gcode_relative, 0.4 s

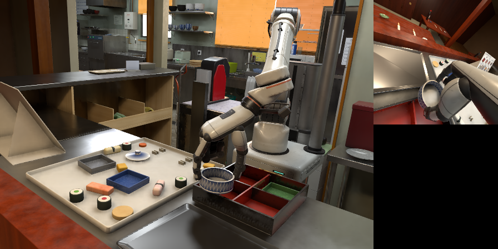R 622 101 1039, 2 -2 -100, 75 -66 3, 58, tips 22 12 177, 22 120 178, 9 64 89, -14 60 80, -31 60 72. Base. Camera 1295 524 1407, -75 -60 -28, -64 77 5

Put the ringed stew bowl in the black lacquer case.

G91 G1 X-36.2 Y78.8 Z-4.9 A0.0 B-0.3 C-3.1 S43.2
